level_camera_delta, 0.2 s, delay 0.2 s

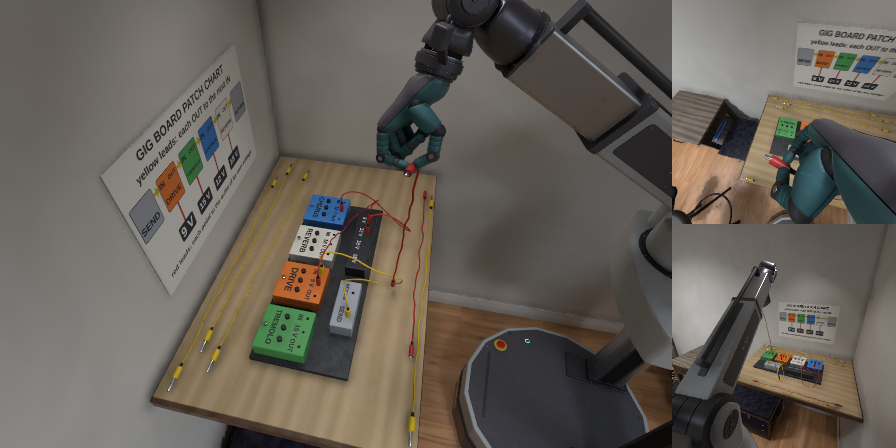R 110 359 444, 25 77 -59, -82 49 29, 0, tips 18 38 104, 19 58 103, 7 33 70, -8 28 64, -17 31 56. Base. Camera 902, -1 72 69, 100 1 0

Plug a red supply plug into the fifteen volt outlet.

R501464499498502498500t501509494i501494496m500500500r500500500l501500501 B500500500
